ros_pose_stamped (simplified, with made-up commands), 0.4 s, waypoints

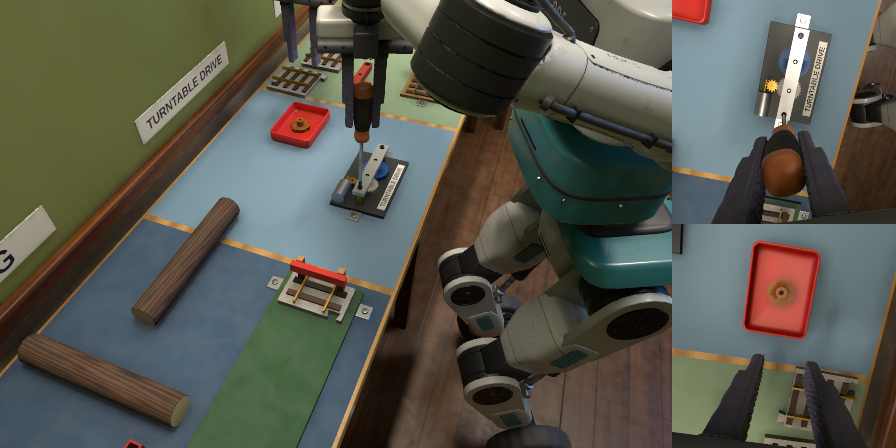R 499 -320 930, 0 0 -100, 92 -39 0, 40. L 399 -14 993, 1 0 -100, -100 5 -1, 29. Base. Camera 450 640 1455, -1 -68 -73, -100 3 -2
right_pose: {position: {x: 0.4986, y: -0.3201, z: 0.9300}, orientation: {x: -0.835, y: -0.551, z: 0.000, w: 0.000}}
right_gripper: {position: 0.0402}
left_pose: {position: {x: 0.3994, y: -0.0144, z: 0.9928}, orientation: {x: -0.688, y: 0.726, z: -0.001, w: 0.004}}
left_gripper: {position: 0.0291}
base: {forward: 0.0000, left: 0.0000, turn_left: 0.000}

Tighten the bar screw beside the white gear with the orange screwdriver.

right_pose: {position: {x: 0.4989, y: -0.3200, z: 0.9298}, orientation: {x: -0.835, y: -0.551, z: 0.001, w: 0.000}}
left_pose: {position: {x: 0.3996, y: -0.0138, z: 0.9888}, orientation: {x: -0.289, y: 0.957, z: -0.001, w: 0.001}}
left_gripper: {position: 0.0001}
base: {forward: 0.0001, left: 0.0002, turn_left: 0.001}
